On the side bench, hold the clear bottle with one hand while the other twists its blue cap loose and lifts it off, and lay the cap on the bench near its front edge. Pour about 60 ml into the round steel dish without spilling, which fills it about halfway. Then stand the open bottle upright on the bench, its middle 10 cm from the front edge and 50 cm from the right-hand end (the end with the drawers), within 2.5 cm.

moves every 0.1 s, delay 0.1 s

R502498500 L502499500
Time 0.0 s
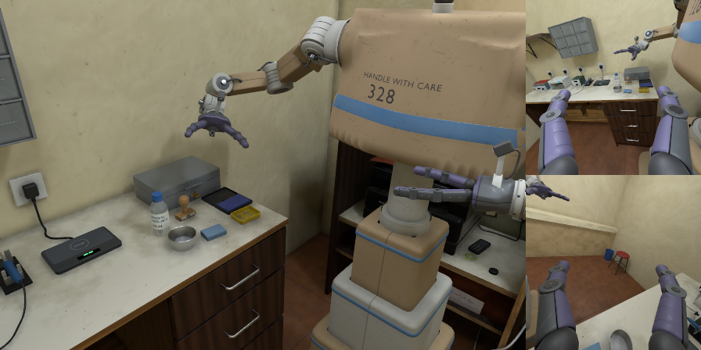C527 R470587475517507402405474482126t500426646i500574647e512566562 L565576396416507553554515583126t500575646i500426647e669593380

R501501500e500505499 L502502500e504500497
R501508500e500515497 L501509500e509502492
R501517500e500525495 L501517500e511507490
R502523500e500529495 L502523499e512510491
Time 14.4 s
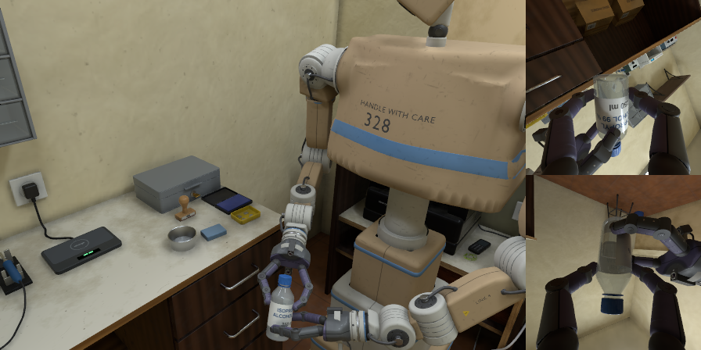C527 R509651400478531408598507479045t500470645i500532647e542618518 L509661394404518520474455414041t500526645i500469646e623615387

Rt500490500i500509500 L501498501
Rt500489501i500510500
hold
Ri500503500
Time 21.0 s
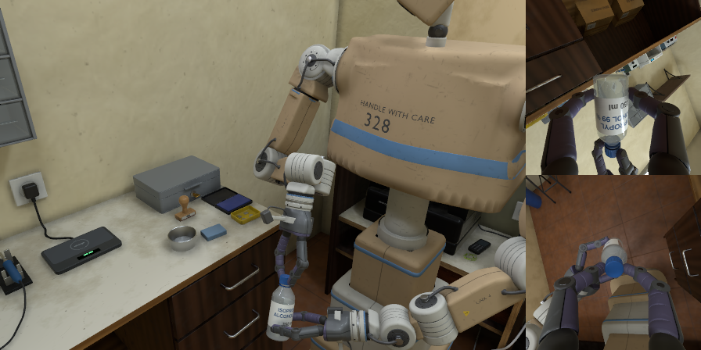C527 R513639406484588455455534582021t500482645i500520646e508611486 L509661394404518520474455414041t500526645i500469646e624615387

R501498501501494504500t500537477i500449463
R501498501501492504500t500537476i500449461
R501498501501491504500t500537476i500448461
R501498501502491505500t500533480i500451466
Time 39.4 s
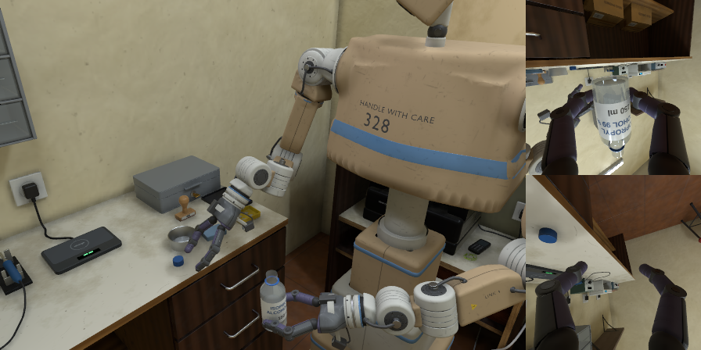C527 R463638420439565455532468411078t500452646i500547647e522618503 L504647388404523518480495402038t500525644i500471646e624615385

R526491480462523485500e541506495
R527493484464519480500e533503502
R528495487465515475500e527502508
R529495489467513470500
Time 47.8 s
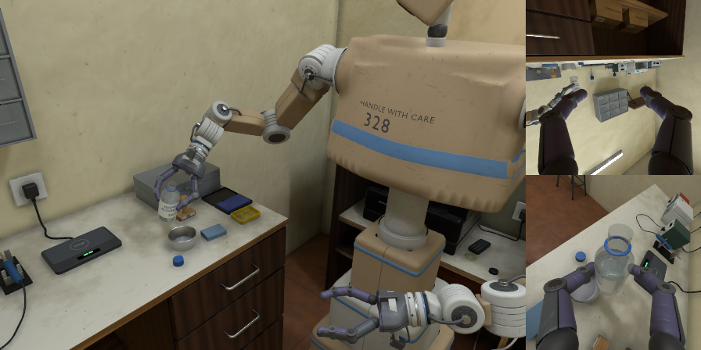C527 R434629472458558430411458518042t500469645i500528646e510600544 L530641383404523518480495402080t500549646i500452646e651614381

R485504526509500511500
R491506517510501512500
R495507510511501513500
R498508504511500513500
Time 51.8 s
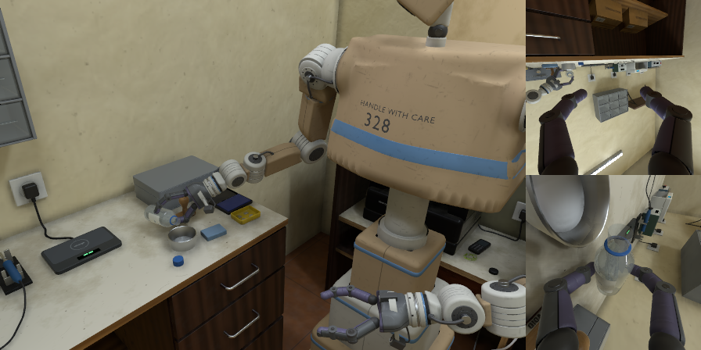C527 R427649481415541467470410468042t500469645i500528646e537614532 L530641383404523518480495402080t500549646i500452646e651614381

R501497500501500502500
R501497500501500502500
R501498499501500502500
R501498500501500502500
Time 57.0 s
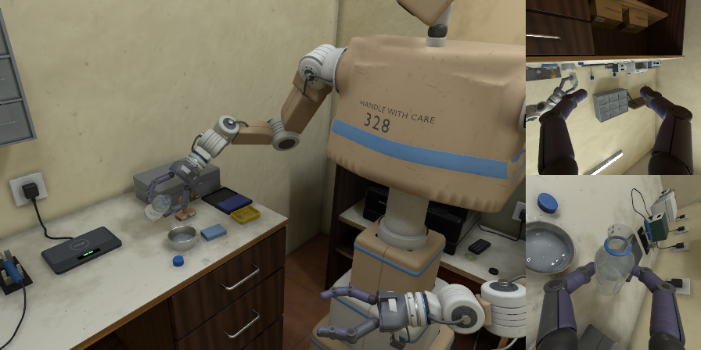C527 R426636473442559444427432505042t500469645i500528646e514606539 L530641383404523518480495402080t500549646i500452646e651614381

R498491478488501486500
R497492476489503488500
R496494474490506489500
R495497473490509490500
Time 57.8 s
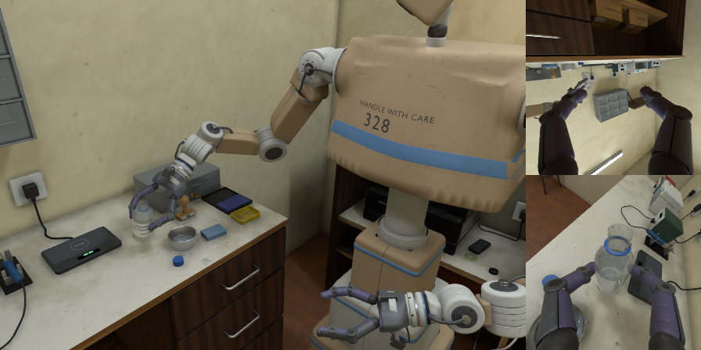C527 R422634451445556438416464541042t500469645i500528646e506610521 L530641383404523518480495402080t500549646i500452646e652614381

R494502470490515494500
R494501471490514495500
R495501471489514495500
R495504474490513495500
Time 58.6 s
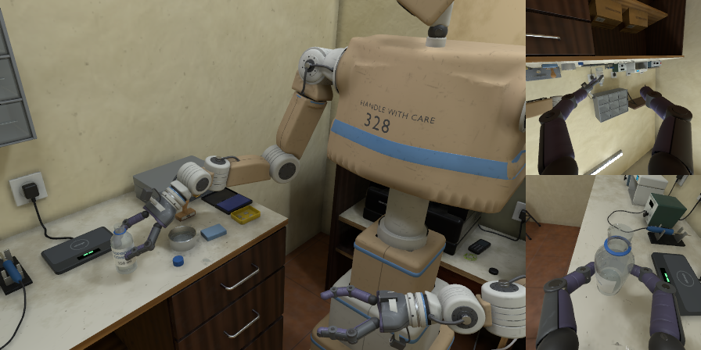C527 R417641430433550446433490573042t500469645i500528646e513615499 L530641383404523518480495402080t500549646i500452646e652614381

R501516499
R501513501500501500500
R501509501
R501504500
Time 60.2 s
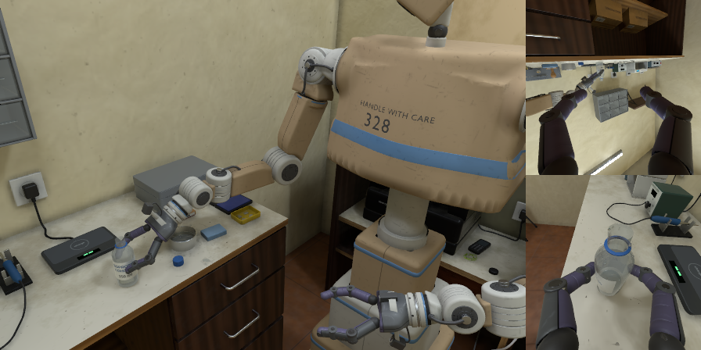C527 R417647430432550446434490575042t500469645i500528646e514615497 L530641383404523518480495402080t500549646i500452646e652614381

hold
hold
hold
hold
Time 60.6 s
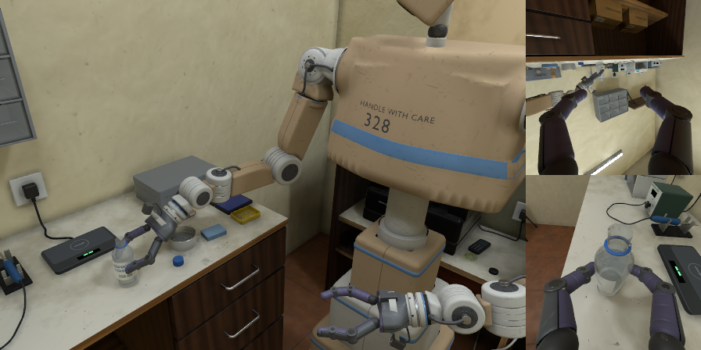C527 R417647430432550446434490575042t500469645i500528646e514615497 L530641383404523518480495402080t500549646i500452646e652614381

hold
hold
Rt500519495i500472491
Rt500505499i500493499
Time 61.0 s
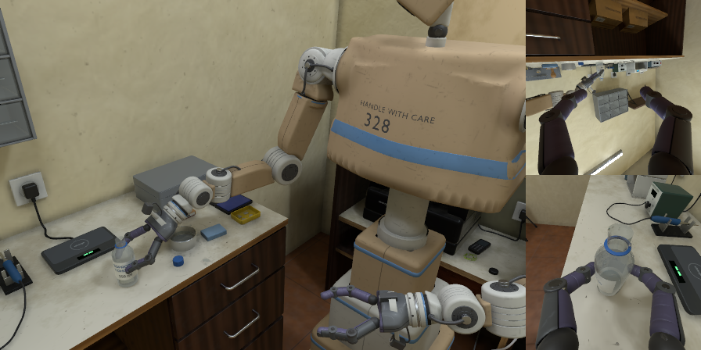C527 R417647430432550446434490575042t500469645i500528646e514615497 L530641383404523518480495402080t500549646i500452646e652614381

Rt500499500i500501500
Rt500497500i500503500
Rt500494500i500507500
Rt500486500i500515500
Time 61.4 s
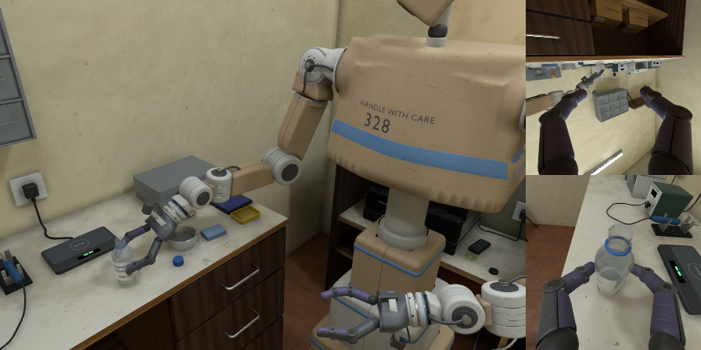C527 R417647430432550446434490575050t500465645i500532646e514615497 L530641383404523518480495402080t500549646i500452646e652614381

Rt500489500i500513500
Rt500494500i500508500
hold
hold
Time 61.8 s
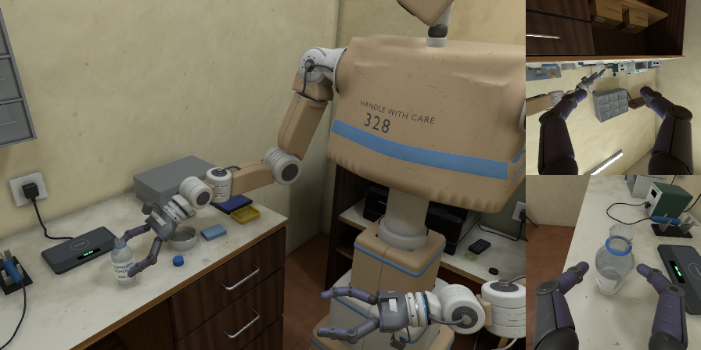C527 R417647430432550446434490575072t500455646i500544647e514615497 L530641383404523518480495402080t500549646i500452646e652614381

hold
R503497502
R506495504
R510492507
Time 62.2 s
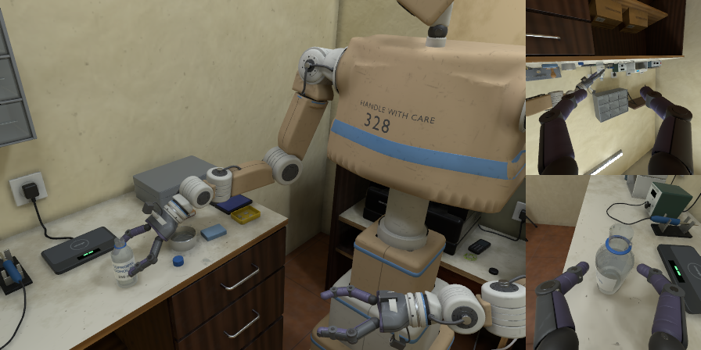C527 R417647430432550446434490575072t500455646i500544647e515616498 L530641383404523518480495402080t500549646i500452646e652614381

R513488510
R517483512
R519479514t500492500i500508500
R519476515t500487501i500514500e512503515
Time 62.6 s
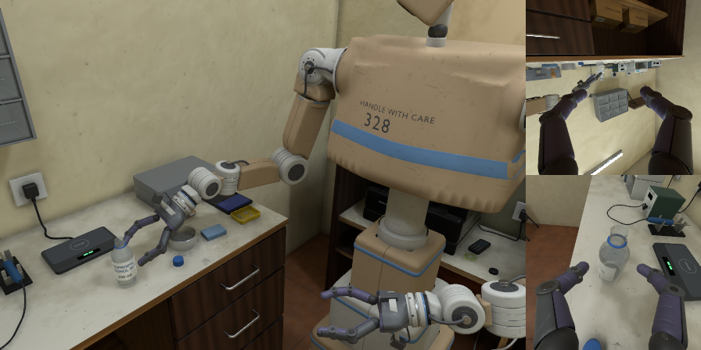C527 R424641435432550446434490575075t500454646i500545647e520618503 L530641383404523518480495402080t500549646i500452646e652614381

R519474515t500488500e510502515
R516475513
R513479510
R509484506
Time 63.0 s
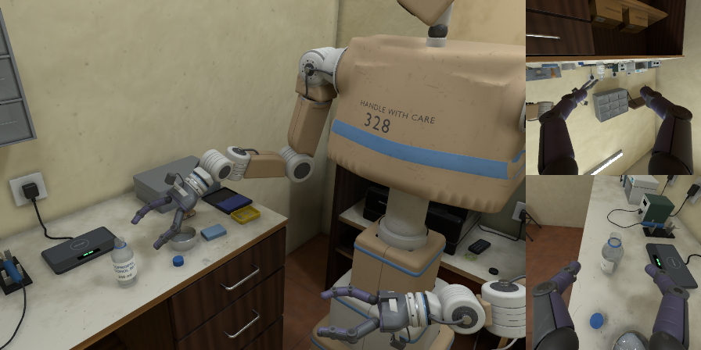C527 R430631441432550446434490575098t500442646i500557647e524618508 L530641383404523518480495402080t500549646i500452646e652614381

R506490504
R503495502
hold
hold
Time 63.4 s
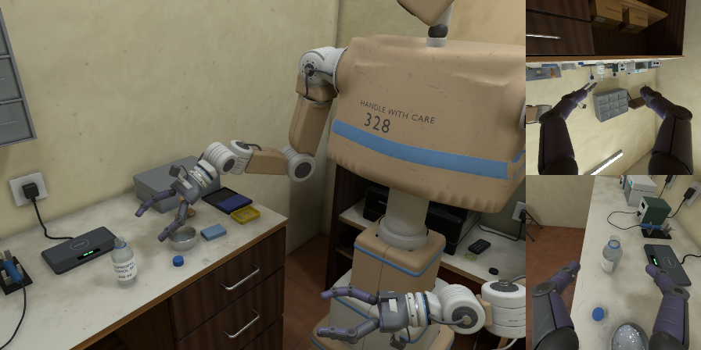C527 R432629442432550446434490575099t500442646i500557647e525618509 L530641383404523518480495402080t500549646i500452646e652614381

hold
hold
hold
hold
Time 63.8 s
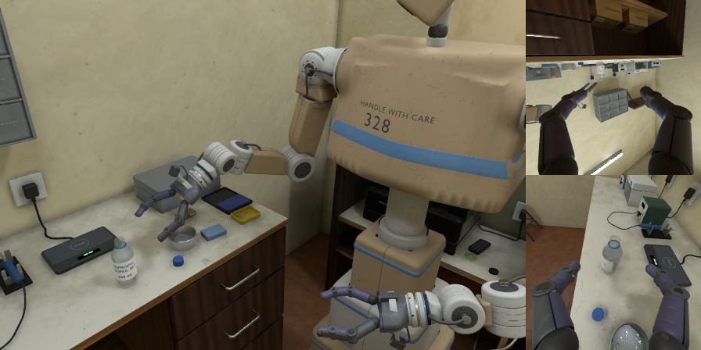C527 R432629442432550446434490575099t500442646i500557647e525618509 L530641383404523518480495402080t500549646i500452646e652614381

hold
hold
hold
hold
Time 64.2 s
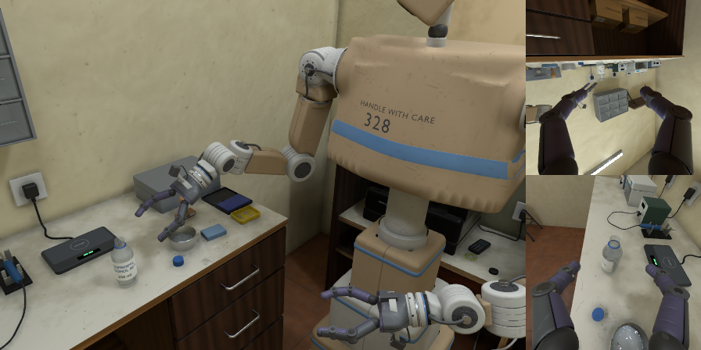C527 R432629442432550446434490575099t500442646i500557647e525618509 L530641383404523518480495402080t500549646i500452646e652614381

hold
hold
hold
hold
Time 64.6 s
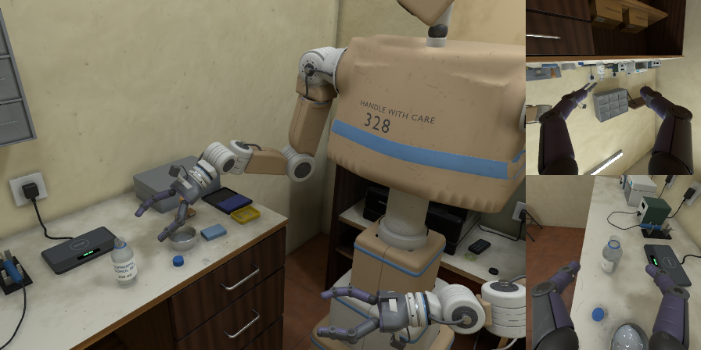C527 R432629442432550446434490575099t500442646i500557647e525618509 L530641383404523518480495402080t500549646i500452646e652614381

hold
hold
hold
hold
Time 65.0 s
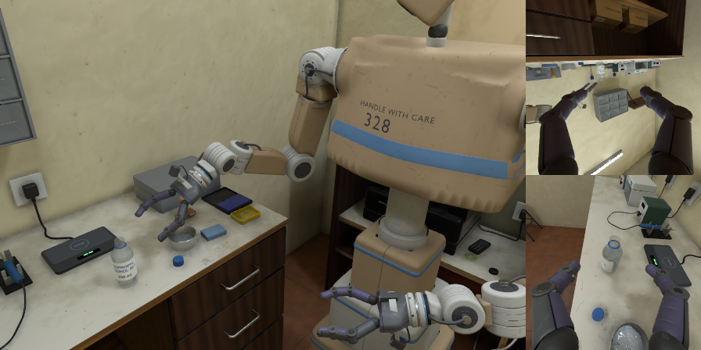C527 R432629442432550446434490575099t500442646i500557647e525618509 L530641383404523518480495402080t500549646i500452646e652614381

hold
hold
hold
hold
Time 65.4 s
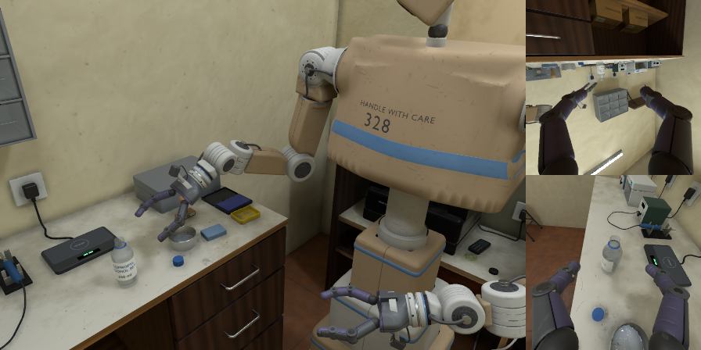C527 R432629442432550446434490575099t500442646i500557647e525618509 L530641383404523518480495402080t500549646i500452646e652614381

hold
hold
hold
hold
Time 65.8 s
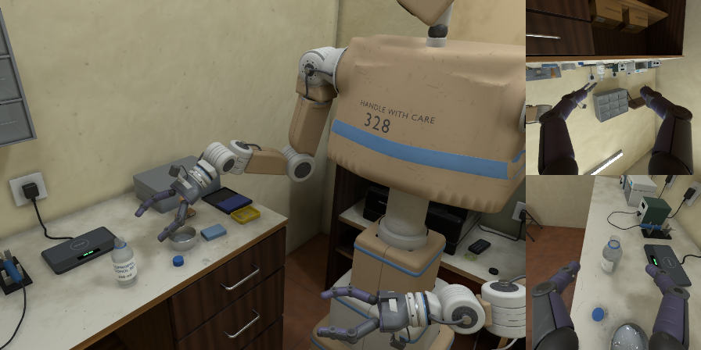C527 R432629442432550446434490575099t500442646i500557647e525618509 L530641383404523518480495402080t500549646i500452646e652614381

hold
hold
hold
hold
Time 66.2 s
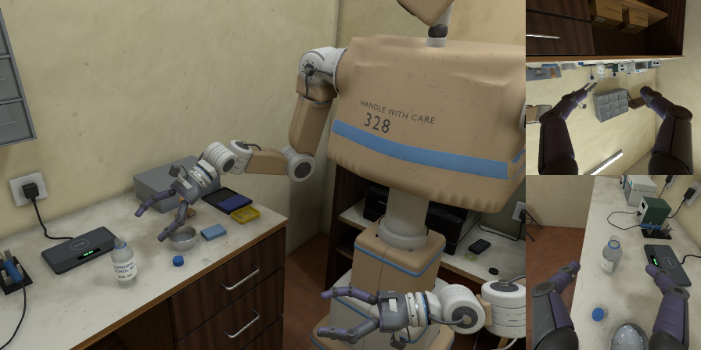C527 R432629442432550446434490575099t500442646i500557647e525618509 L530641383404523518480495402080t500549646i500452646e652614381

hold
hold
hold
hold
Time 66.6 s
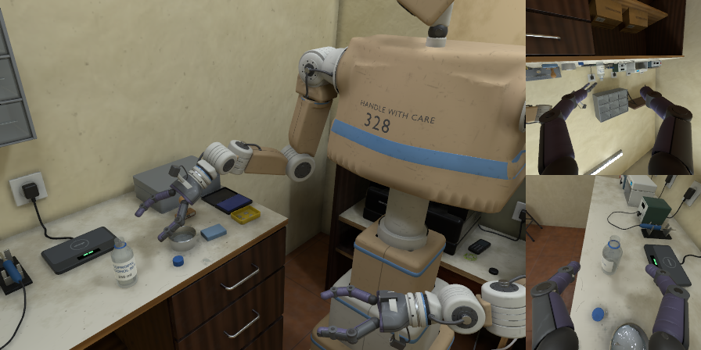C527 R432629442432550446434490575099t500442646i500557647e525618509 L530641383404523518480495402080t500549646i500452646e652614381

hold
hold
hold
hold
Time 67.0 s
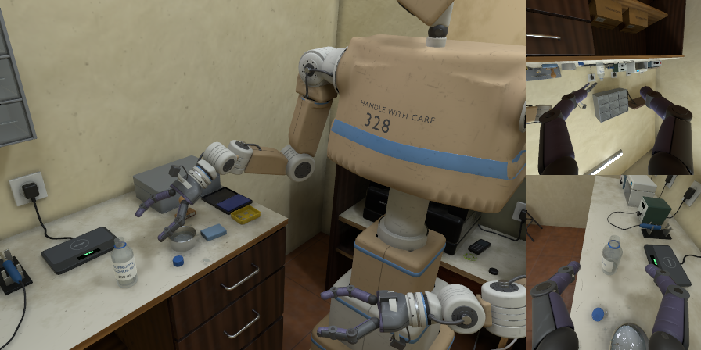C527 R432629442432550446434490575099t500442646i500557647e525618509 L530641383404523518480495402080t500549646i500452646e652614381

hold
hold
hold
hold
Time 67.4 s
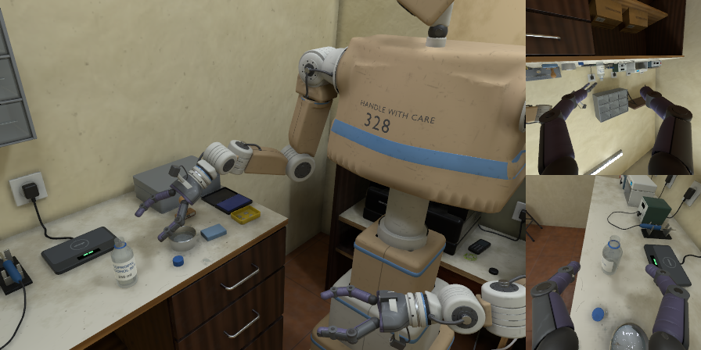C527 R432629442432550446434490575099t500442646i500557647e525618509 L530641383404523518480495402080t500549646i500452646e652614381

hold
hold
hold
hold
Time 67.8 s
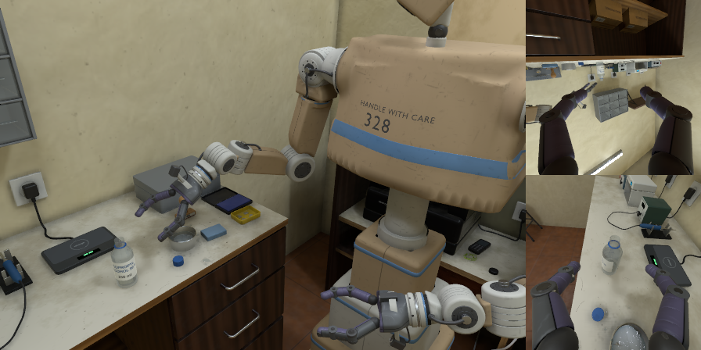C527 R432629442432550446434490575099t500442646i500557647e525618509 L530641383404523518480495402080t500549646i500452646e652614381

hold
hold
hold
hold
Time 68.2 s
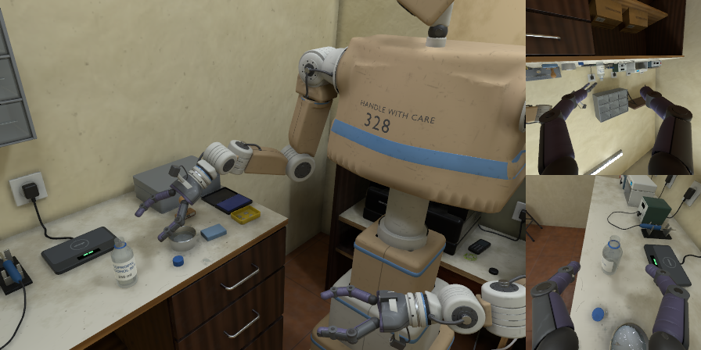C527 R432629442432550446434490575099t500442646i500557647e525618509 L530641383404523518480495402080t500549646i500452646e652614381

hold
hold
hold
hold
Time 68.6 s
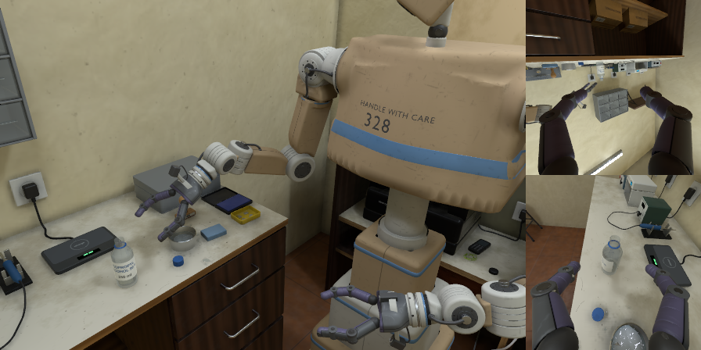C527 R432629442432550446434490575099t500442646i500557647e525618509 L530641383404523518480495402080t500549646i500452646e652614381

hold
hold
hold
hold
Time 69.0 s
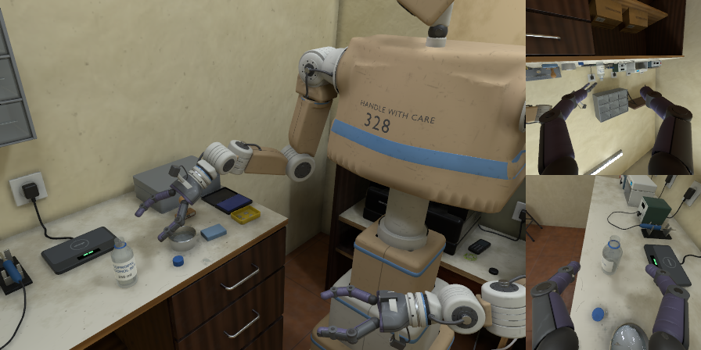C527 R432629442432550446434490575099t500442646i500557647e525618509 L530641383404523518480495402080t500549646i500452646e652614381

hold
hold
hold
hold
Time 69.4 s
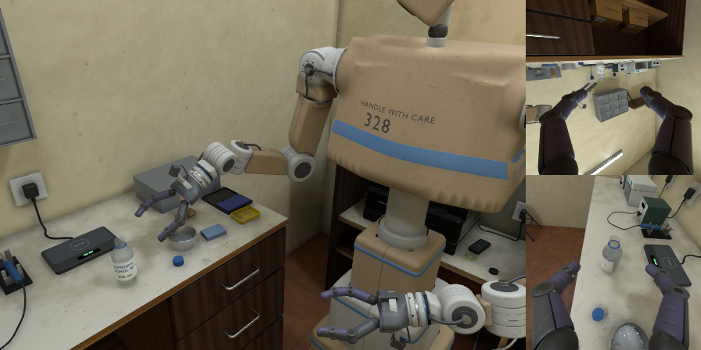C527 R432629442432550446434490575099t500442646i500557647e525618509 L530641383404523518480495402080t500549646i500452646e652614381

hold
hold
hold
hold
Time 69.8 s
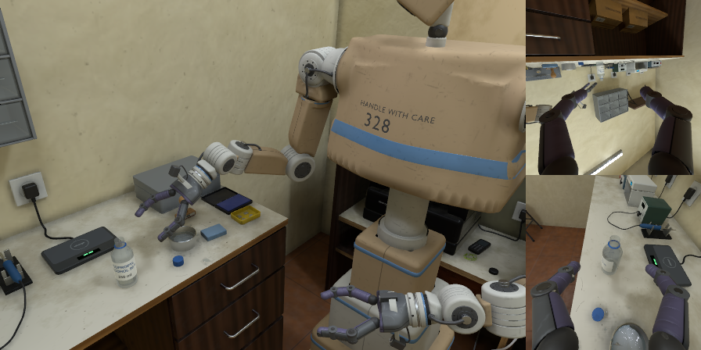C527 R432629442432550446434490575099t500442646i500557647e525618509 L530641383404523518480495402080t500549646i500452646e652614381

hold
hold
hold
hold
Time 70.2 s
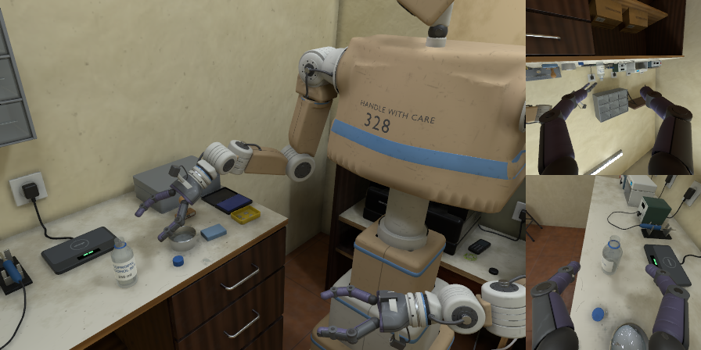C527 R432629442432550446434490575099t500442646i500557647e525618509 L530641383404523518480495402080t500549646i500452646e652614381

hold
hold
hold
hold
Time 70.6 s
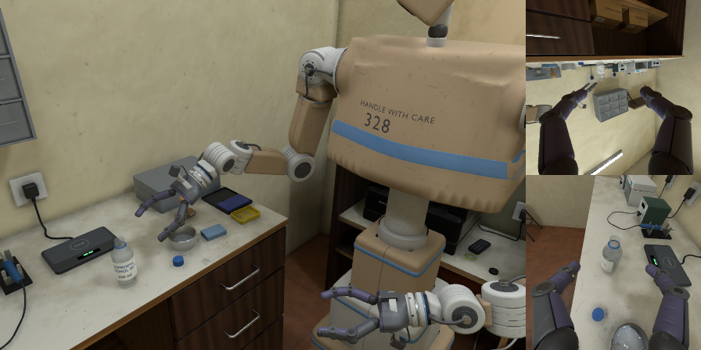C527 R432629442432550446434490575099t500442646i500557647e525618509 L530641383404523518480495402080t500549646i500452646e652614381

done
